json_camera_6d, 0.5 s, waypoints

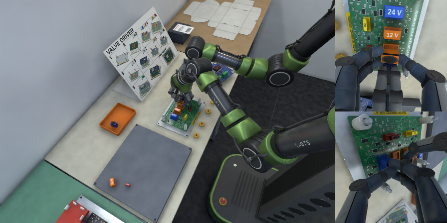R 81 -70 946, -27 92 30, -38 18 -91, 0, tips 0 1 141, 12 5 146, -12 5 146. L 59 -49 913, 4 58 81, -88 -36 31, 22, tips 0 19 145, 12 -21 147, -12 -20 146. Base. Camera 766, -5 -58 -81
{"right": {"position": [0.081, -0.070, 0.946], "rotation": [0.883, 0.358, -0.303, -0.384, 0.179, -0.906], "gripper": 0.000, "thumb": [0.000, 0.001, 0.141], "index": [0.012, 0.005, 0.146], "middle": [-0.012, 0.005, 0.146]}, "left": {"position": [0.059, -0.049, 0.913], "rotation": [-0.471, 0.727, -0.499, -0.881, -0.361, 0.306], "gripper": 0.022, "thumb": [0.000, 0.019, 0.145], "index": [0.012, -0.021, 0.147], "middle": [-0.012, -0.020, 0.146]}, "base": [0.000, 0.000, 0.000]}

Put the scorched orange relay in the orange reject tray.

{"right": {"position": [0.080, -0.064, 0.951], "rotation": [0.882, 0.357, -0.307, -0.389, 0.183, -0.903], "gripper": 0.000, "thumb": [0.000, -0.001, 0.143], "index": [0.012, 0.001, 0.145], "middle": [-0.012, 0.001, 0.145]}, "left": {"position": [0.058, -0.056, 0.902], "rotation": [-0.472, 0.727, -0.499, -0.881, -0.360, 0.308], "gripper": 0.007, "thumb": [0.000, 0.006, 0.141], "index": [0.012, -0.009, 0.143], "middle": [-0.012, -0.010, 0.143]}, "base": [0.000, 0.000, 0.000]}
